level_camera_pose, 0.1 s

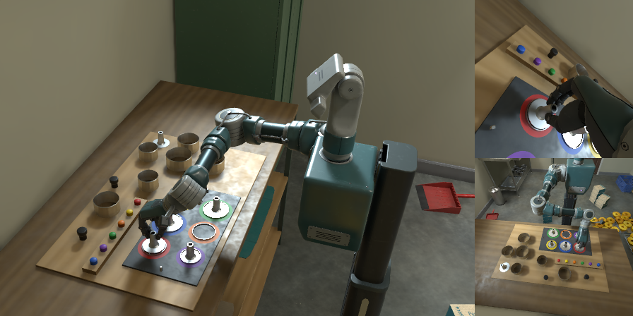R -199 1068 1112, -2 100 5, -93 -3 38, 11, tips 15 33 124, 24 59 125, 6 58 125, -10 43 56, -22 42 50. Base. Camera 1135, 2 58 82, 100 -4 0
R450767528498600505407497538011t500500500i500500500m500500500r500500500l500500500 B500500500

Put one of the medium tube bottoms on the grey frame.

R450768528499600505407497538000t501513496i499493498m500495498
